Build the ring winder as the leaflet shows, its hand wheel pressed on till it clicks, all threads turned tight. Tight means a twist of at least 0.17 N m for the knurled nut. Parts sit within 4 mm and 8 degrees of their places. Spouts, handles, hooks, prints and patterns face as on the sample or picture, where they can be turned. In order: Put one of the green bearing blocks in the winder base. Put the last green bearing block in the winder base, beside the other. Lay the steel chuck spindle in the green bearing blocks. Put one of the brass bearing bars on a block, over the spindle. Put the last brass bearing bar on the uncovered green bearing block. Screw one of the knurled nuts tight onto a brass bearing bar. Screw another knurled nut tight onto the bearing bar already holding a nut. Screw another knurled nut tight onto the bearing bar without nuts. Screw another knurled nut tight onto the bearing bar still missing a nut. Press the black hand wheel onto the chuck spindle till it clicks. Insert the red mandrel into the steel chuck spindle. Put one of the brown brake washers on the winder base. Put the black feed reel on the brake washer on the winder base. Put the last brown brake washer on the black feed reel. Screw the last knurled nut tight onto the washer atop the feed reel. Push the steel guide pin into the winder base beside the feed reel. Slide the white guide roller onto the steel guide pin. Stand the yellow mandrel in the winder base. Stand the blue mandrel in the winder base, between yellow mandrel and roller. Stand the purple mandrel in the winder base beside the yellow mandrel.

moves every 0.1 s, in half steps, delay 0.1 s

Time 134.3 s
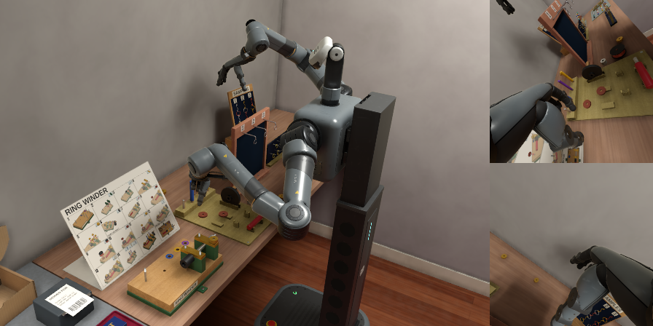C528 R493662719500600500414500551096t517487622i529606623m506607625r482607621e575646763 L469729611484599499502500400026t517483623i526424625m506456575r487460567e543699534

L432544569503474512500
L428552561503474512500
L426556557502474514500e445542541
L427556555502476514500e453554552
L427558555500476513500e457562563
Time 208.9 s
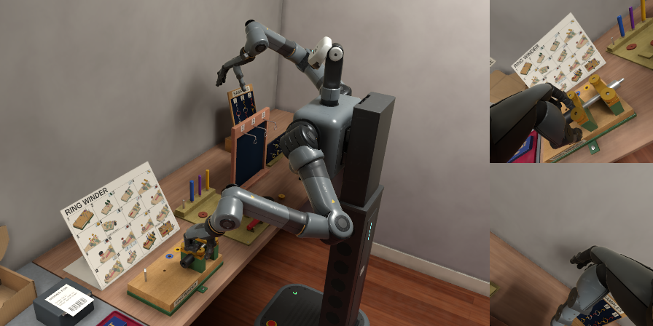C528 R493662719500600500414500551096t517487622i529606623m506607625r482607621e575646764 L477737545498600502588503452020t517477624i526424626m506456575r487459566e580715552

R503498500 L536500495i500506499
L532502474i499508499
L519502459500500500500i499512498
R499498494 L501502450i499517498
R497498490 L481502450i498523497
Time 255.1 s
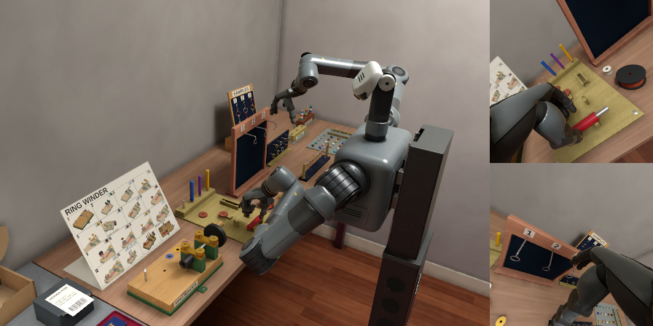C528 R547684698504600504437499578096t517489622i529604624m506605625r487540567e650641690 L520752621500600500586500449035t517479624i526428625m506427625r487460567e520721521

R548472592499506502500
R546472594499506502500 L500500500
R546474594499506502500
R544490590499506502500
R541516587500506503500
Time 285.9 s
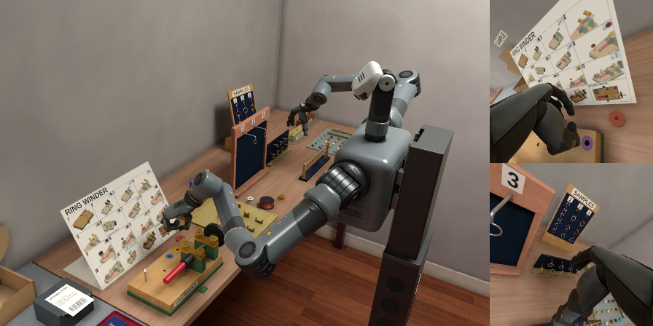C528 R568716740499600500449500586096t517489622i529604624m506605625r487540567e660643685 L452745583500600500600500509004t518469607i525442609m506456574r487459567e517710503

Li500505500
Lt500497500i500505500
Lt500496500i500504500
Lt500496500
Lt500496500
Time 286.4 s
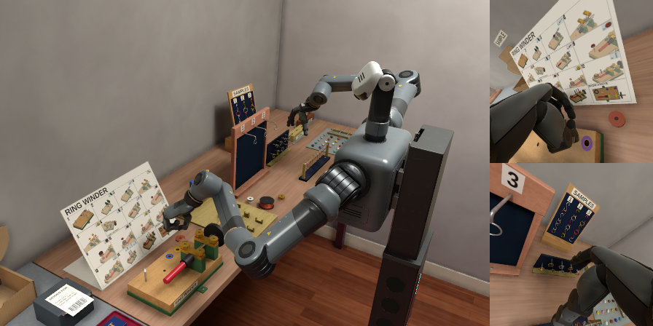C528 R568716740499600500449500586096t517489622i529604624m506605625r487540567e660643685 L452745583500600500600500510000t518464608i524449609m506456575r487459567e517710503

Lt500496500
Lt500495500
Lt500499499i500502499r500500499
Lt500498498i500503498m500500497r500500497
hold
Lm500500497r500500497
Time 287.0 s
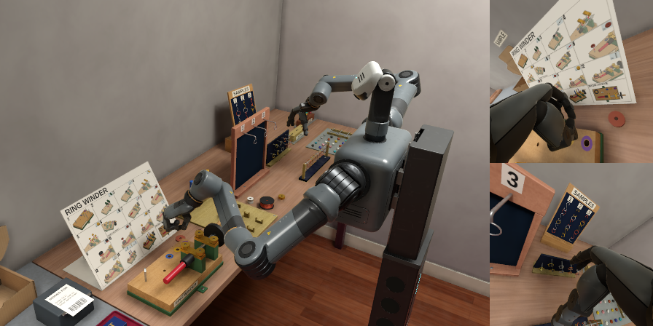C528 R568716740499600500449500586096t517489622i529604624m506605625r487540567e660643685 L452745583500600500600500510000t517461607i524450609m506456573r487459565e517710503

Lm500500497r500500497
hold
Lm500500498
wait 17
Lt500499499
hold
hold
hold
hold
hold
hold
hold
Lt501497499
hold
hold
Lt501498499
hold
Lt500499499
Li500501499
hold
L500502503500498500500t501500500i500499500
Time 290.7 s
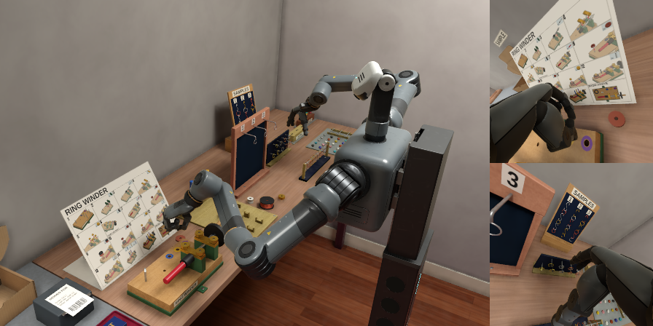C528 R568716740499600500449500586096t517489622i529604624m506605625r487540567e660643685 L452745583500600500600500510000t517461607i524450608m506456569r487459562e517710503

L500506507500494500500t500509502i501489502m500500502r500500502
L501514516500488500500t500518501i502477501m500500505r500500504
L501524528500480500500t500522501i502475500m500500505r500500505
L502532540500474500500t501515500
L503538545500468500500t500509500
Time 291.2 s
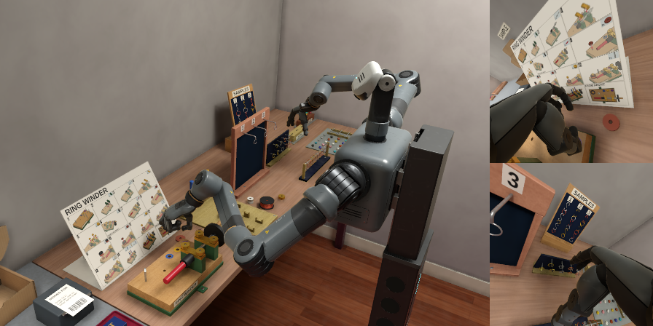C528 R568716739499600500449500586096t517489622i529604624m506605625r487540567e660643685 L452751588500600500597500524025t517482608i527424609m506456574r487460566e516713513

L503538545500468500500
L503536542500470500500
L502530534499476502500
L503520522499484502500
L503510512502490501500
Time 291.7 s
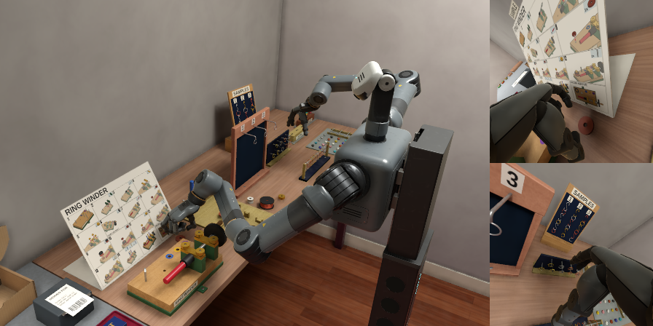C528 R568716740499600500449500586096t517489622i529604624m506605625r487540567e660643685 L452759598500600500589500547030t517485608i527422609m506456574r487459567e516717528

L500504503
hold
hold
hold
hold
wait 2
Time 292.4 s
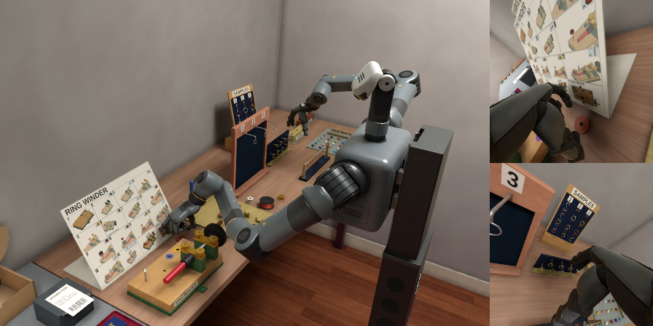C528 R568716740499600500449500586096t517489622i529604624m506605625r487540567e660643685 L452760599500600500587500549030t517485608i527422609m506456574r487459567e516718530

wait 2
L500508500
L502518501
L502522501
L500522500
L500522500
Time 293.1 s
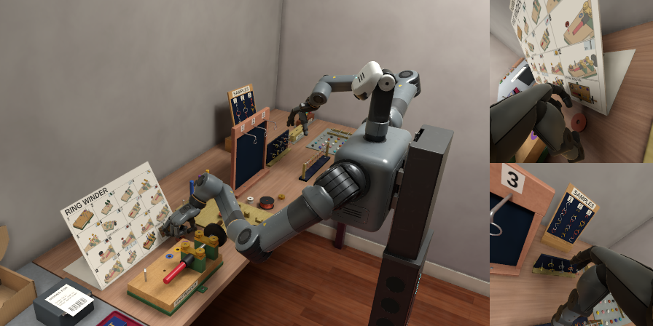C528 R568716740499600500449500586096t517489622i529604624m506605625r487540567e660643685 L453764599500600500587500549030t517486608i527422609m506456574r487459567e517718530

L500522500
L500518500
L500516500
hold
hold
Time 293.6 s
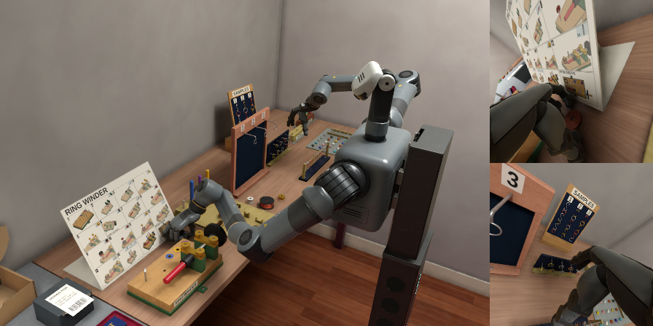C528 R568716740499600500449500586096t517489622i529604624m506605625r487540567e660643685 L452769599500600500587500549030t517486608i527422609m506456574r487459567e518720531

Lt500499500
L500504500498500499500
Le496494499
hold
hold
Lt501500500
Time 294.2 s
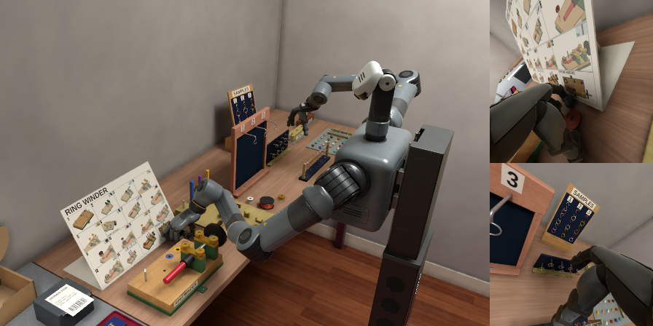C528 R568716739499600500449500586096t517489622i529604624m506605625r487540567e660643685 L453769599500600500587500549029t517485608i527422609m506456574r487459567e518719531

Lt501499500i500501501
L500502500t500495499i499505500
Lt500495500
Lt500495500i500505500
Lt500497500i500505500
hold
Lt500498500i500504501
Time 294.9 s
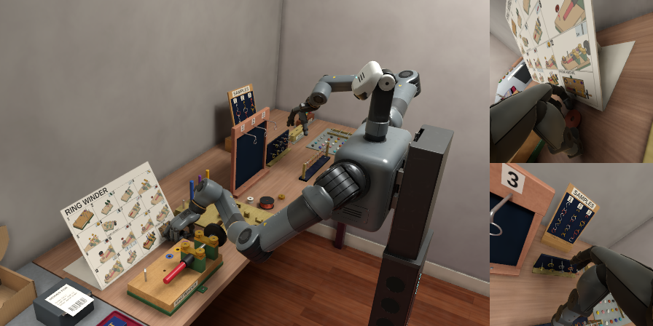C528 R568716739499600500449500586096t517489622i529604624m506605625r487540567e660643685 L452769599500600500587500549021t518479608i526428608m506456574r487459567e518719531

Lt500498500i500504501
L500502500t500502500i500500501
Lt500499499i500502499m500500499r500500499
Lt500498499m500500497r500500497
Lt500496499i499504499
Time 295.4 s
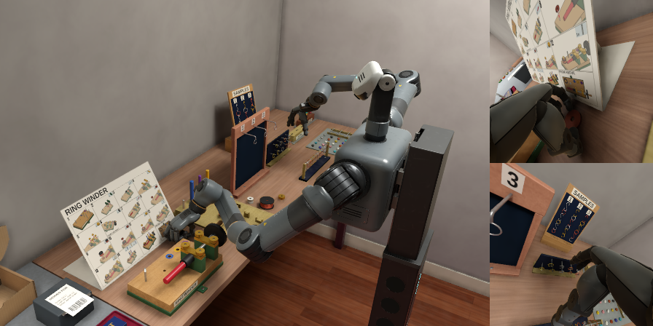C528 R568716739499600500449500586096t517489622i529604624m506605625r487540567e660643685 L452769599500600500587500549018t517478607i526431609m506456574r487459566e518719531

Lm500500497r500500497
Lm500500497r500500497
Lt501497500i500504499
hold
hold
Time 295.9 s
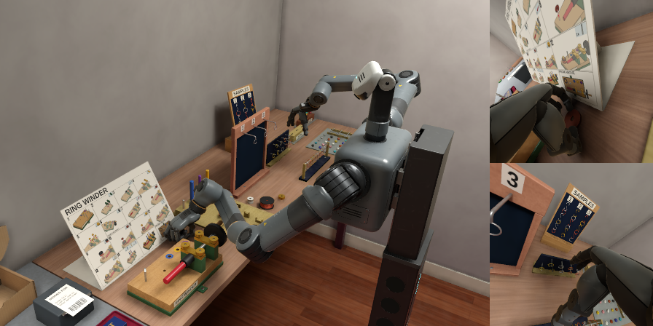C528 R568716739499600500449500586096t517489622i529604624m506605625r487540567e660643685 L453769599500600500587500549017t517477607i526432609m506456569r487459562e518719531

hold
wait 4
L500490500
L500476497m500500499r500499499
L496458492500506500500
L493444482500514500500t501495498i500505498m500500498r500499498
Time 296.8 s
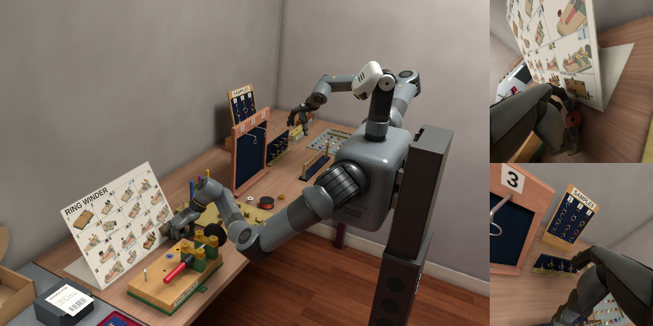C528 R568716740499600500449500586096t517489622i529604624m506605625r487540567e660643685 L453766599500600500587500549017t517477608i526432609m506456569r487459561e517718531

L489448459500522500500i500506498m500500497r500499497
L483462437500528500500
L479470419500530500500m500500497r500499498e503476401
L476472410500530500500m500499498e509468396
L474474406501530498500r500500499e517464399
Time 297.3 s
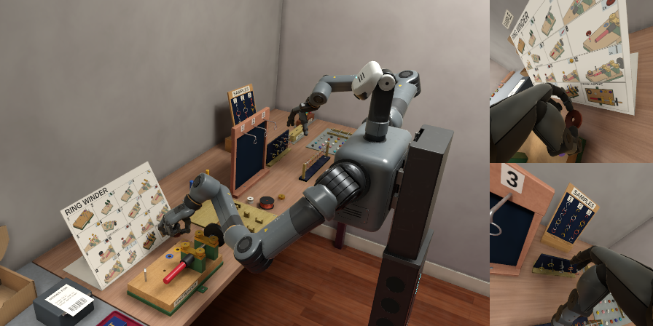C528 R568717740499600500449500586096t517489622i529604624m506605625r487540567e660643685 L449754586500600500596500529017t517477608i526432609m506456565r487458558e516714513

L475474405501532498500e523458401
L475474405500530500500e527452410
L475474405500530500500e529446416
L475476405500530500500e530442425
L475476405500530500500
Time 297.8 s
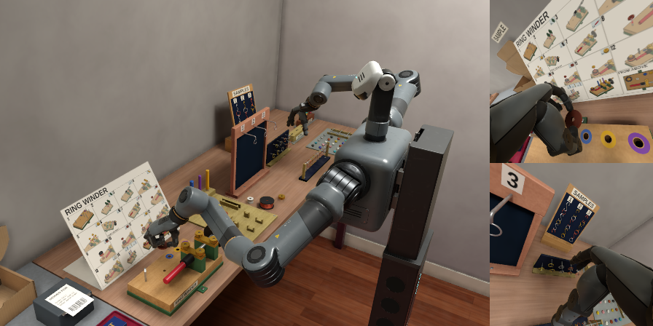C528 R568716739499600500449500586096t517489622i529604624m506605625r487540567e660643685 L442747560500600500600500500017t517477608i526432609m506455564r486457557e522702487

L475476408501530498500
L476480413501530498500i499505499
L477484424502526501500
L484492439500520503500
L491506463500514500500t500496499
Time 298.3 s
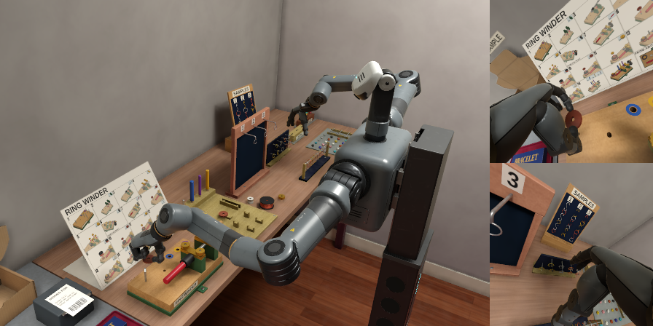C528 R568716739499600500449500586096t517489622i529604624m506605625r487540567e660643685 L435741536500600500596500472017t517477608i526432609m506455564r486457557e530686473

L497516485498508499500
hold
L500504500
hold
hold
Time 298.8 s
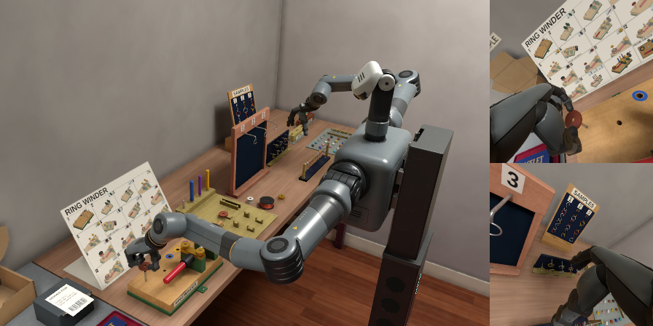C528 R568716740499600500449500586096t517489622i529604624m506605625r487540567e660643685 L434743531500600500594500465017t517477608i526432609m506455564r486457557e531684471

hold
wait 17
L499500502498500496500
L498502503496500492500
L498504503
L500508503
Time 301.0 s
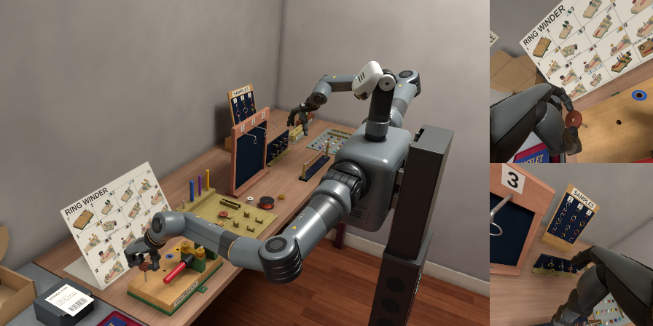C528 R568716739499600500449500586096t517489622i529604624m506605625r487540567e660643685 L434744531503600498594496465017t517477608i526432609m506455564r486457557e529684473

L503512500
L501512498
L500512500
L498510499
L498510499
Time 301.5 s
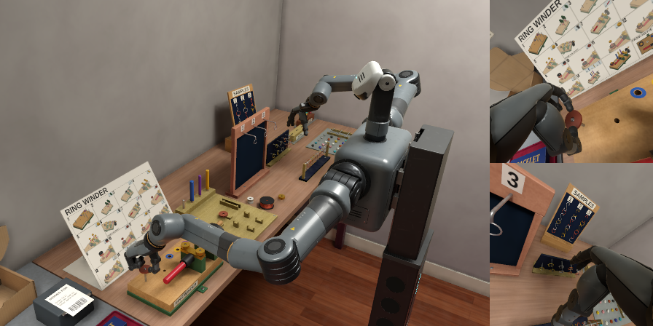C528 R568716739499600500449500586096t517489622i529604624m506605625r487540567e660643685 L434747531504600498594496465017t517477608i526432609m506455564r486457557e529686473

L500510500
L502510501
L502512501
L500512500
L500510500
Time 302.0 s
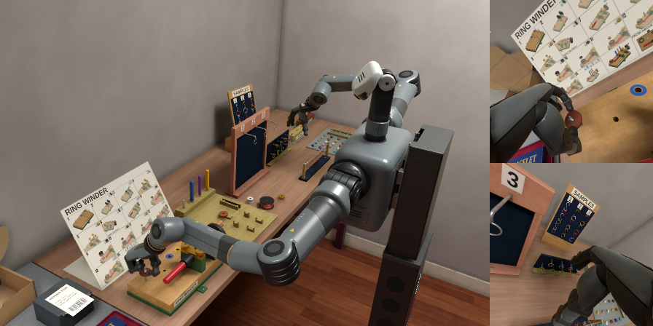C528 R568716739499600500449500586096t517489622i529604624m506605625r487540567e660643685 L434750531504600498594496465017t517477608i526432609m506455564r486457557e529688474

L500510500
L500512500
L500510500
L500510500
L500512500
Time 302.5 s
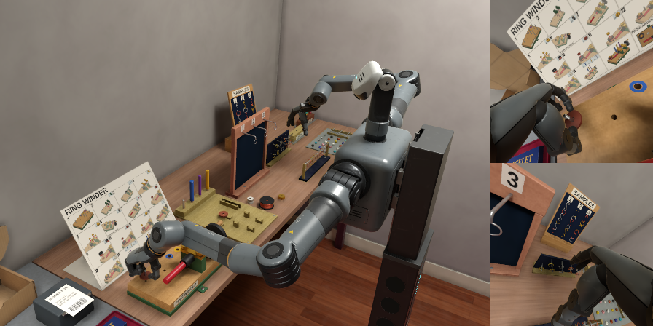C528 R568716739499600500449500586096t517489622i529604624m506605625r487540567e660643685 L434753531504600498594496465017t517477608i526432609m506455564r486457557e529690474

L500512500
L500510500
L500510500
L500510500
L500512500
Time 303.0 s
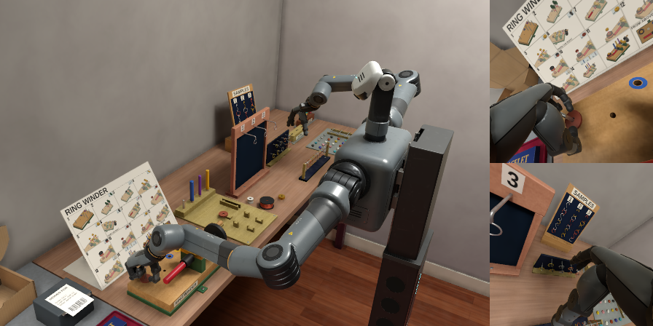C528 R568716739499600500449500586096t517489622i529604624m506605625r487540567e660643685 L434756531504600498594496465017t517477608i526432609m506455564r486457557e529691475

L500510500t502496498i499506497
hold
L500500500
hold
hold
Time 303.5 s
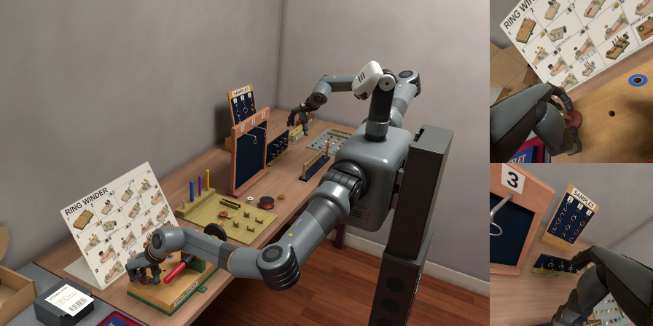C528 R568716739499600500449500586096t517489622i529604624m506605625r487540567e660643685 L434757531504600498594496465017t517477608i526432609m506455564r486457557e529692475

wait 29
Lt501496499i500505498
L500500500t501498499i500502499
Lt500501500i500499500
hold
Lt500502500i500498500
Lt500503500i500497500
Lt500504500i500495500m500500501r500500501
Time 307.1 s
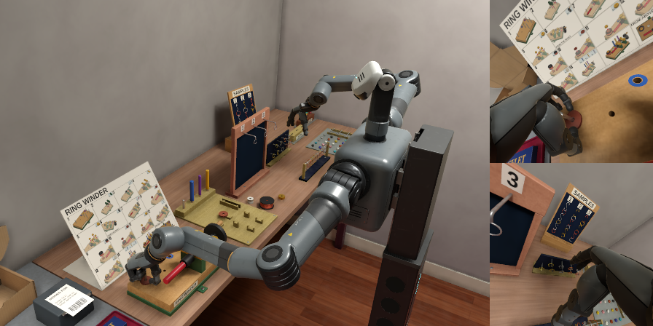C528 R568716740499600500449500586096t517489622i529604624m506605625r487540567e660643685 L434757531504600498594496465019t517478608i526431609m506455564r486457557e529692475

Lt500505500i501494500m500501505r500501505
Lm500502507r500501505
Lm500501507r500501505
Lm500500506r500501505
L500494500r500501504
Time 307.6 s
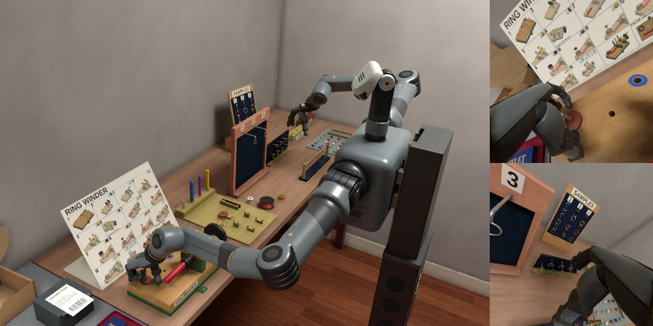C528 R568716739499600500449500586096t517489622i529604624m506605625r487540567e660643685 L434758531504600498594496465027t517484608i527424609m506457572r487459563e529692475

L500488500r500501503
L500478500
L500470500m500500501
L500470500
L500478500
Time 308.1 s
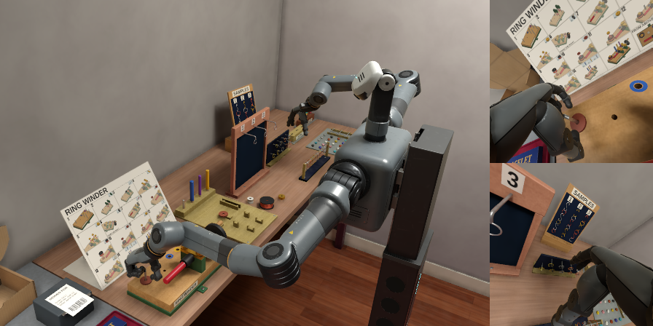C528 R568716739499600500449500586096t517489622i529604624m506605625r487540567e660643685 L434752531504600498594496465027t517484608i527424609m506456575r487460566e529690474

L500488500
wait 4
Li500499501
Lt500503506i500494508
Lt499513513i501483514
Lt500524513i502479513
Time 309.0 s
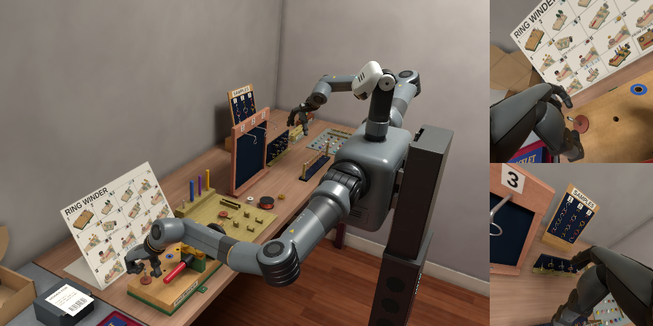C528 R568716739499600500449500586096t517489622i529604624m506605625r487540567e660643685 L434750531504600498594496465029t517484609i527422612m506456575r487460566e529688474

Lt500524508i502479506
hold
hold
Lt500502499
hold
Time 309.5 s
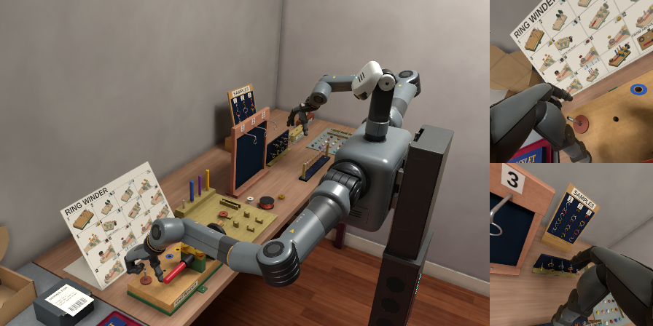C528 R568716739499600500449500586096t517489622i529604624m506605625r487540567e660643685 L434750531504600498594496465069t517511622i529395624m506456575r487460566e529688474

hold
Lt500501500
hold
hold
hold
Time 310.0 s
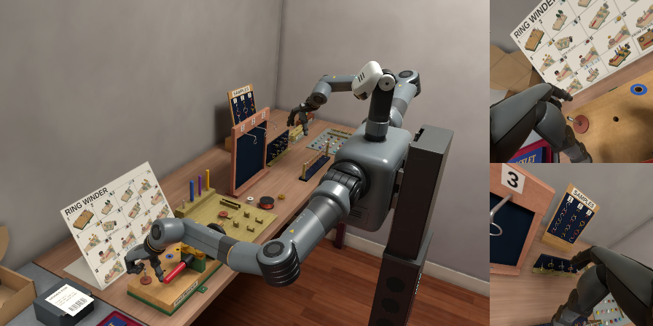C528 R568716739499600500449500586096t517489622i529604624m506605625r487540567e660643685 L434750531504600498594496465071t517513622i529395624m506456575r487460566e529688474

hold
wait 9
L500488500501502498500
L500472503t500498501i499506501
L500454523501504498500t500492502i499509501
L502444547504504498500t500489502
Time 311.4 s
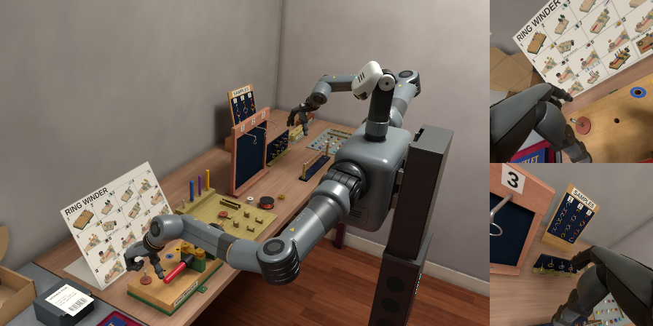C528 R568716739499600500449500586096t517489622i529604624m506605625r487540567e660643685 L434746532505600498593495464068t517512622i529399625m506456575r487460566e529687473

L500442568505506496500t500492501i499505500
L502446585506508495500t500495500i499505500
L508454595506508495500t500497500
L518462595506506495500i500503500
L534476594505506496500t500494501i499507501m500500497r500499498
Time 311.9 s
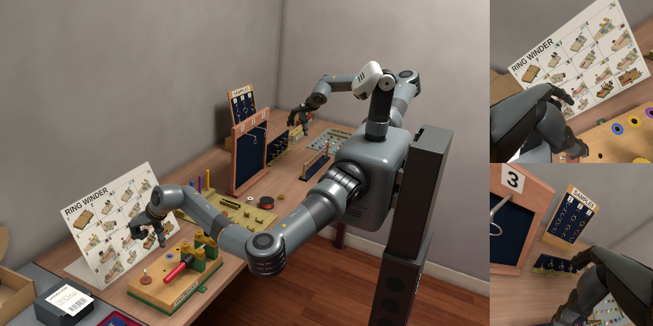C528 R568716740499600500449500586096t517489622i529604624m506605625r487540567e660643685 L435732554508600503591494458052t517501624i528408625m506456575r487460566e522687480

L548488592507508498500t500501500i500501500m500499500r500500501
L558502585508506496500t500500499i500498500r500500501
L566512578506506495500m500500501
L571520575505506496500
L574520575505506496500
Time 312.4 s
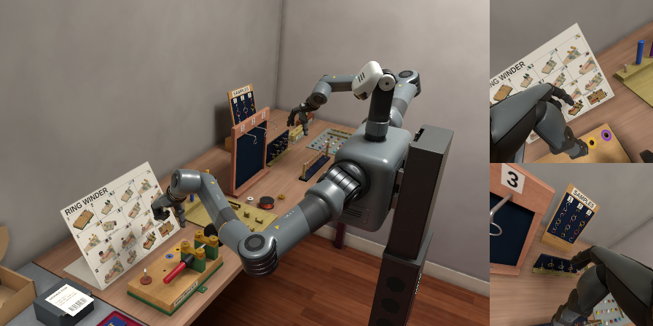C528 R568716739499600500449500586096t517489622i529604624m506605625r487540567e660643685 L451731578512599508588493452051t517499623i528408625m506456575r487460567e518693487

L573522572506506495500e497526520
L572522573506508495500
L572522573505508496500
L572520573507506498500
L572520573507506498500
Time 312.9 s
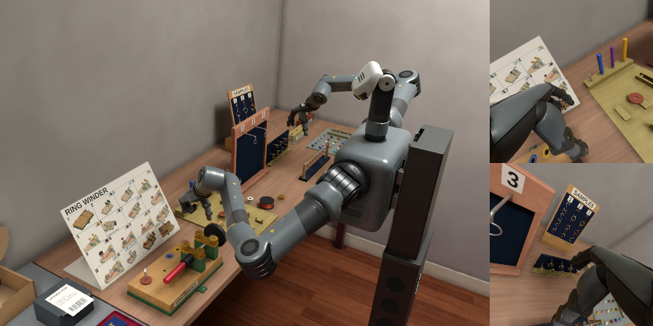C528 R568716739499600500449500586096t517489622i529604624m506605625r487540567e660643685 L471737598516598512584493447051t517499623i528408625m506456574r487460567e517701494

L572520573505506496500
L574522575506506495500
L572520573506506495500
L571520572505506496500
L571522572505506496500
